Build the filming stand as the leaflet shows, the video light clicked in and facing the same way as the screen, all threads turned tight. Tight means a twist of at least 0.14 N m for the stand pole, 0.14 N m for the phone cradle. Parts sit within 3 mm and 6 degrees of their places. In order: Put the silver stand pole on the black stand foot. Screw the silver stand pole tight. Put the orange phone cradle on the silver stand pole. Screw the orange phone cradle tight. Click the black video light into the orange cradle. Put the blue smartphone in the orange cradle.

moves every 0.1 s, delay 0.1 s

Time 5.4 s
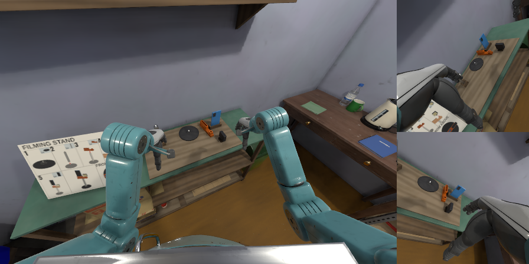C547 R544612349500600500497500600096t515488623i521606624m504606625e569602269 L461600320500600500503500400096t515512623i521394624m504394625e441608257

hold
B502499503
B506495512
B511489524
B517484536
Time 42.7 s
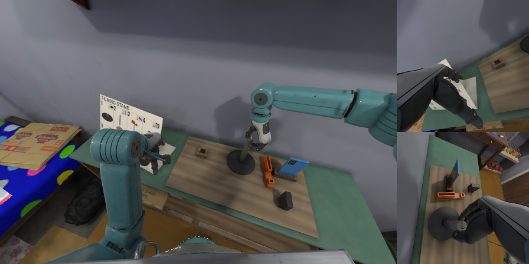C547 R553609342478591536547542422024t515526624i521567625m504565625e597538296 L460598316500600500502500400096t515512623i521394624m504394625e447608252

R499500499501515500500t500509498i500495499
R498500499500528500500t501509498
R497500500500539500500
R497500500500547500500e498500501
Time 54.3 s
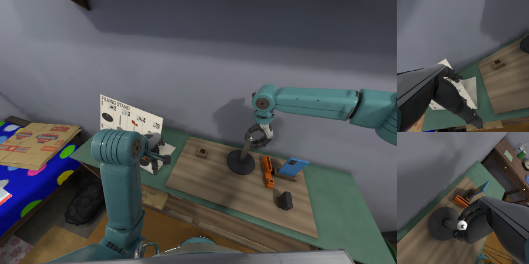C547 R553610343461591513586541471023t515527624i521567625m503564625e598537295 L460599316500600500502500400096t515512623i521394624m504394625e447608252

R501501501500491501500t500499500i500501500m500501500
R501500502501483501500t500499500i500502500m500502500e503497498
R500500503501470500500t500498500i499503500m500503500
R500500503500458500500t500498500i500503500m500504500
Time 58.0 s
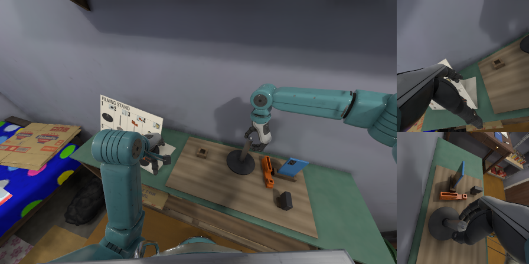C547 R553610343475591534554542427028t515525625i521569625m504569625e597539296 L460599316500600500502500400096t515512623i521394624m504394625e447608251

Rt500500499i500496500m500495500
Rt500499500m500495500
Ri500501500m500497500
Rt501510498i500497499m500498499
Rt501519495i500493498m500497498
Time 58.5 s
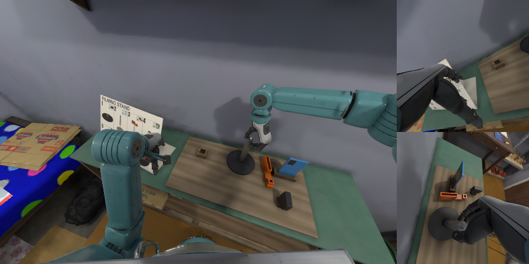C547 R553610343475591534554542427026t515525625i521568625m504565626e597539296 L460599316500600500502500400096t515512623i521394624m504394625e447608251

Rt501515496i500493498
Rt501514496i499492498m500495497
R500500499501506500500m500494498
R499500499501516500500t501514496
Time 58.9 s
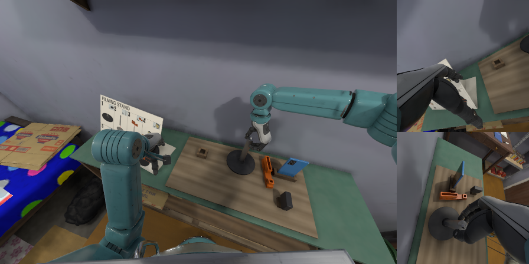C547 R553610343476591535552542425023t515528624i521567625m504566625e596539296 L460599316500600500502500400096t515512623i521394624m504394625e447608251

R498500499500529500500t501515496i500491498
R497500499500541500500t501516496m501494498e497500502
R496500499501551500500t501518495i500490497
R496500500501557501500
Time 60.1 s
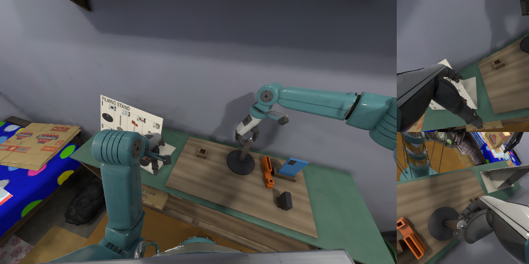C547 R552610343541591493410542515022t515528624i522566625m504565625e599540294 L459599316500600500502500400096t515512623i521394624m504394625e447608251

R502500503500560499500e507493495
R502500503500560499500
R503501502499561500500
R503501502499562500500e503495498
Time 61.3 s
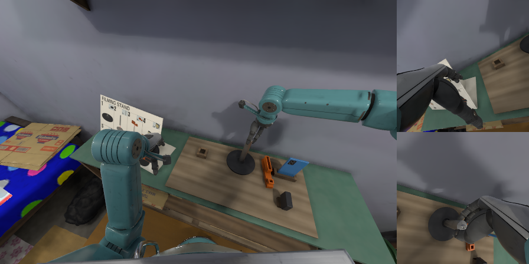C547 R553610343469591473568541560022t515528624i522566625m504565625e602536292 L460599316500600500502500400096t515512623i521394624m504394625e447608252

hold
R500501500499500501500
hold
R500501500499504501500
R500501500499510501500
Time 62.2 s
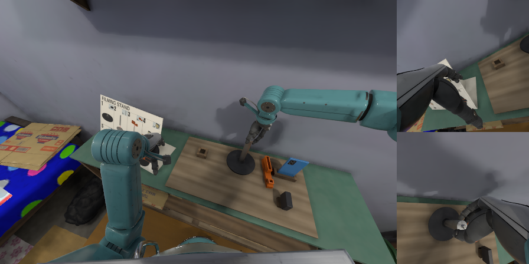C547 R553610343463591480580542543022t515528624i522566625m504565625e601536293 L459599316500600500502500400096t515512623i521394624m504394625e447608252

R500501499499516501500
R500501499500516501500
R501501499500516501500t505520493m500491496
R500501499499516501500
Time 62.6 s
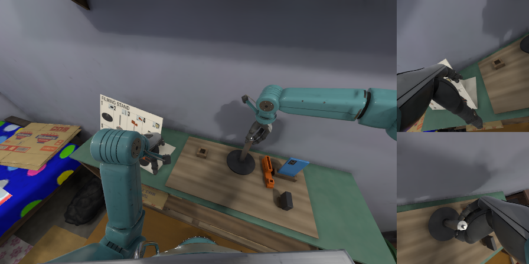C547 R553610343460591490588541524022t513528624i522565625m504566625e600536293 L460598316500600500502500400096t515512623i521394624m504394625e447608252

R500501499499514501500
R500500499499510501500t508521494
R500500500500498500500
hold
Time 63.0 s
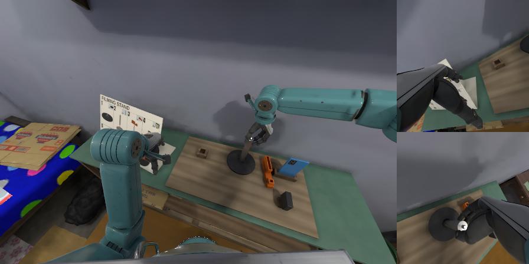C547 R553610343459591496591541510022t512528624i522565625m504566625e600536293 L460599316500600500502500400096t515512623i521394624m504394625e448608252

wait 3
Rt506516496i498491498m501494498
Rt502505499i499497499m500498499
Rt500499500i500501500m500501500
Rt500499500m500502500
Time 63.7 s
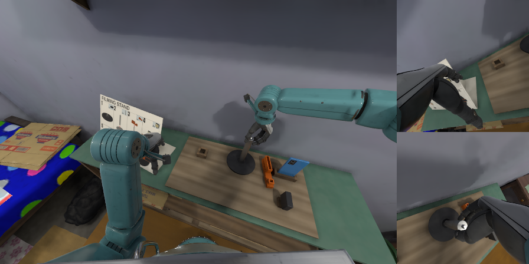C547 R553610343460591495590541514024t512527624i522566625m504566625e600536293 L460599316500600500502500400096t515512623i521394624m504394625e448608252

Rt501499500i500502500m500503500
Rt501498500i500502500m500503500
Rt501494500i500506500m500506500
Rt502492500i500508500m500506500
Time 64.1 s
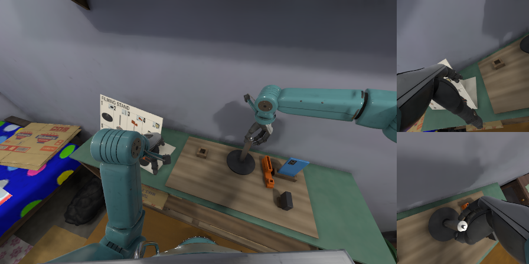C547 R553610343459591494590541514030t513524624i522569625m504570625e600536293 L460599316500600500502500400096t515512623i521394624m504394625e447608252

Rt502495500i499505500
hold
R500497500
R500490500
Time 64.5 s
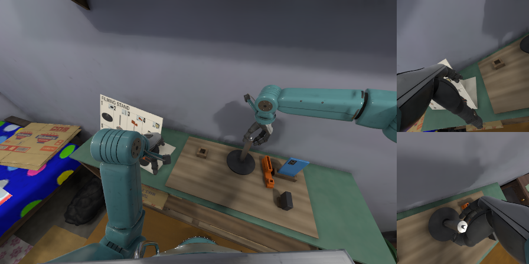C547 R553610343459591494590541514040t515519624i521574625m504574625e600536293 L460599316500600500502500400096t515512623i521394624m504394625e447608252

R500480500
R500469500
R502464500500494500500
R508473500500479499500e509487492
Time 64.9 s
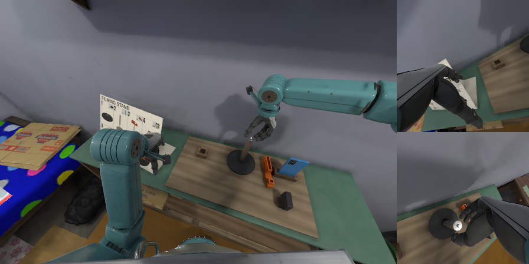C547 R553598343459591493590541517040t515519624i521574625m504574625e601532292 L460599316500600500502500400096t515512623i521394624m504394625e448608252

R513488499500465498500e512490489
R515503499501459497500
R514512499502457498500
R514518498502457498500
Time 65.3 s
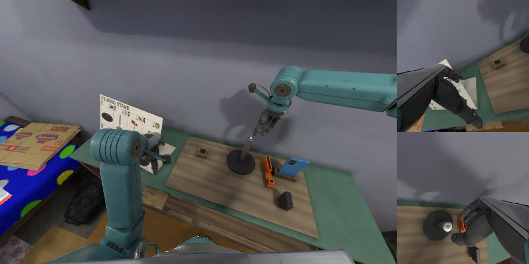C547 R559597342472592475568538562040t515519624i521574625m504574625e607530287 L460598316500600500502500400096t515512623i521394624m504394625e448608252

R515518498503458498500
R515518497504458498500
R514517496504458498500e515505483
R514517496505458499500
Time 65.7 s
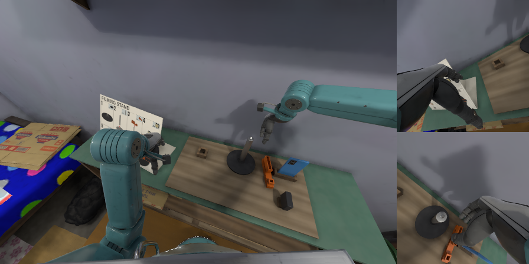C547 R566605340493594468520533592040t515519624i521574625m504574625e613534281 L460599316500600500502500400096t515512623i521394624m504394625e448608252

R514517496507458500500
R515518495508458501500
R515517495508459502500
R515517496508460503500
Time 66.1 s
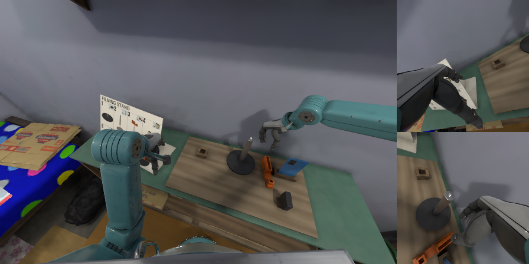C547 R573613339509597479462523589040t515519624i521574625m504574625e619539272 L459599316500600500502500400096t515512623i521394624m504394625e448608251

R515516496507462504500
R515516496507464506500
R515516496506465506500
R514518496505466506500
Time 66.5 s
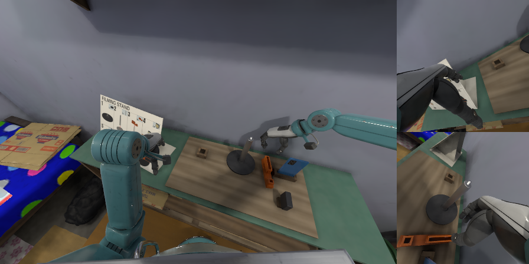C547 R579620338508599494420511559040t515519624i521574625m504574625e622543268 L460599316500600500502500400096t515512623i521394624m504394625e448608251

R512520497504468506500
R510522498503474506500
R507523498502481504500
R504520499501488502500
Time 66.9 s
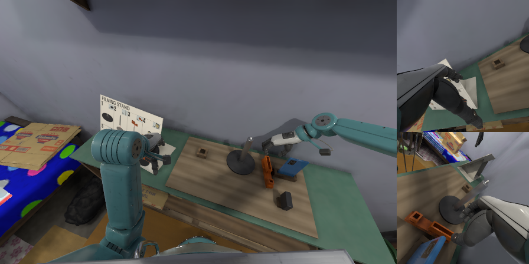C547 R583629337501600500403501525040t515519624i521574625m504574625e619551271 L460599316500600500502500400096t515512623i521394624m504394625e448608251

R502515500500494501500
R501509500
R500505500
R500502500
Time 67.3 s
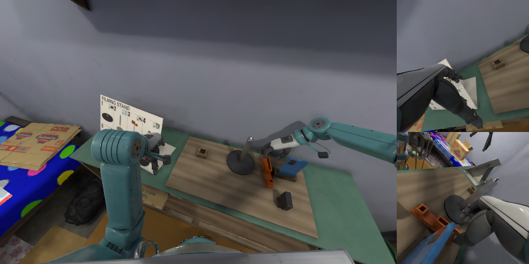C547 R584633337500600500402500520040t515519624i521574625m504574625e617554273 L460599316500600500502500400096t515512623i521394624m504394625e448608251

hold
hold
R500507500500499500500t500504500i500498500m500497500
R499514499i500496500m500496500
R499518499500499500500t500501500i500499500m500499500
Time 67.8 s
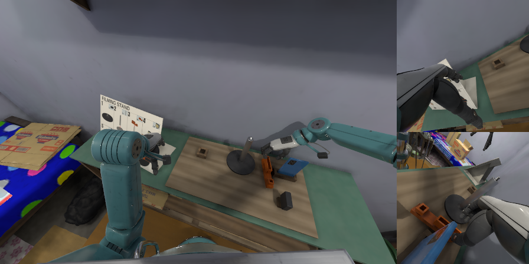C547 R584636337500600500402500519038t515520624i521573625m504573625e616555274 L460599316500600500502500400096t515512623i521394624m504394625e448608251

R500518500t501506499i500498500m500499500
R500515500t500501500m500499500
R500512500t500506499i500497500
R500508500t501512497i500492498m501495499
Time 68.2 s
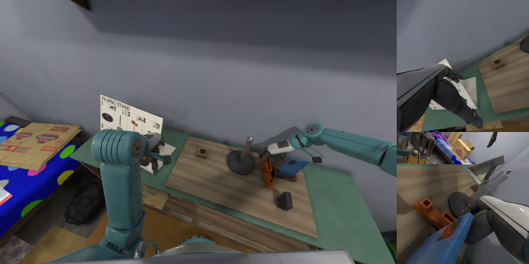C547 R584642337500600500402500519032t515524624i521571625m504571625e613559275 L460599316500600500502500400096t515512623i521394624m504394625e448608251

Rt500501500i500499500m501500500
R500501500t500495501i500502501
Rt499492502m500502501
hold
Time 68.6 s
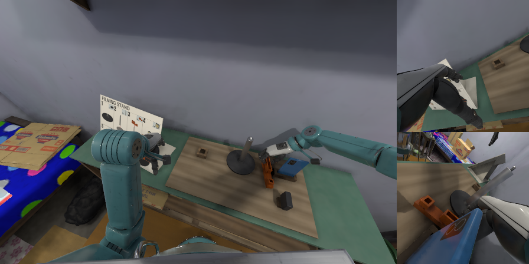C547 R583644337500600500402500518028t515526624i521569625m505570625e613560275 L460599316500600500502500400096t515512623i521394624m504394625e448608251

hold
Rt500503500i500497500m500498500
Rt500506500i500494500m500495500
hold
Rt500505500i500494500m500495500
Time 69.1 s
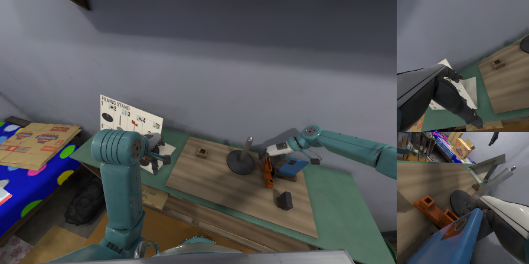C547 R583644337500600500402500518025t515527624i521567626m504568625e613560275 L460599316500600500502500400096t515512623i521394624m504394625e448608251

Rt500504500i500494500m500495500
Rt500504500i500494500m500495500
Rt500504500m500495500
Rt500499500i500499499m500495500
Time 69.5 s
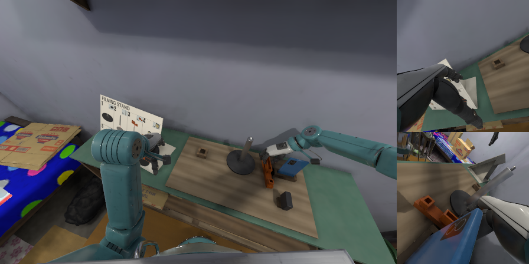C547 R583644337500600500402500519016t515531625i521561626m504562626e613560275 L460599316500600500502500400096t515512623i521394624m504394625e448608251

Rt501508498i500493498m500498499
Rt502523492i499484494m500494497
Rt504536483i499476489m500490494
Rt505539481i498474488m500488494
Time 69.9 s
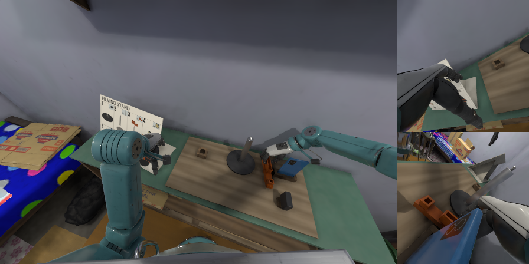C547 R583644337500600500402500519013t515532624i521560626m504560625e613560275 L460599316500600500502500400096t515512623i521394624m504394625e448608251

R500499500i500473487
R500491500
R500481500t505537481
R498470499
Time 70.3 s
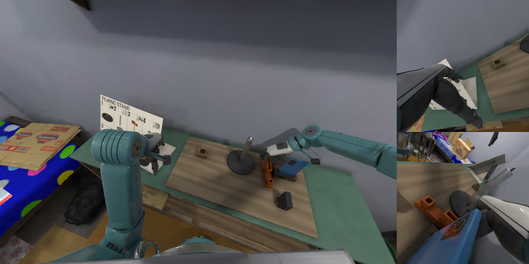C547 R583642337500600500402500519012t515533624i520560625m504560625e615558274 L460599316500600500502500400096t515512623i521394624m504394625e448608251

R494460497500502500500e514477491
R485449493500504500500e517471485
R476441489500507501500e517472481
R467439488500510501500e514474481
